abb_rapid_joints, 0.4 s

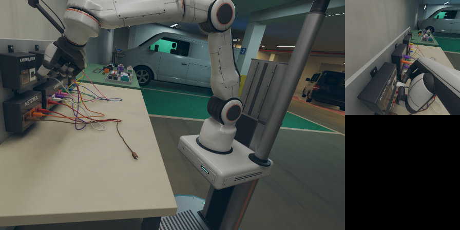R joints 6 18 91 -70 68 117, 718 -229 1048, 52 -14 -84, -29 -96 -2, 2, tips 25 50 154, 26 83 156, 9 64 89, -14 62 79, -31 60 72. Torso joints 448. Base. Camera 647 534 1210, -50 -80 -31, -86 47 18
MoveAbsJ [6.2,18.5,91.2,-69.6,68.5,116.6], vmax, fine, tool0;
g_MoveTo 2.2;
Set_thumb [25.4,50.3,154.1];
Set_index [25.5,83.3,155.9];
Set_middle [9.4,64.3,88.7];
Set_ring [-14.1,61.9,78.8];
Set_little [-31.2,60.0,71.7];
Set_torso [447.6];
Set_base [0.0,0.0,0.0];

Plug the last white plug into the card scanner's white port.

MoveAbsJ [6.4,19.8,89.4,-69.5,68.7,116.1], vmax, fine, tool0;
g_MoveTo 0.5;
Set_thumb [26.3,57.6,151.0];
Set_index [27.5,74.3,150.9];
Set_middle [9.4,64.3,88.8];
Set_ring [-15.1,60.9,78.9];
Set_little [-30.5,59.2,71.7];
Set_base [0.0,-0.1,0.0];
